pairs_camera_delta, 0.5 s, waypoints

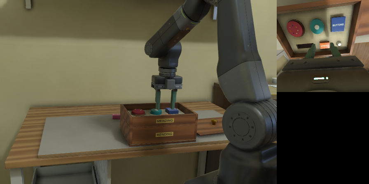R 105 56 1021, -4 98 22, 97 -2 25, 50. Base. Camera 421, 4 -97 -22

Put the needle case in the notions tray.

position x=-72 y=-38 z=+77 rotation rx=+0.0 ry=+2.6 rz=+0.6 grip=+45 | base forward=+0 left=+0 turn_left=+0.0
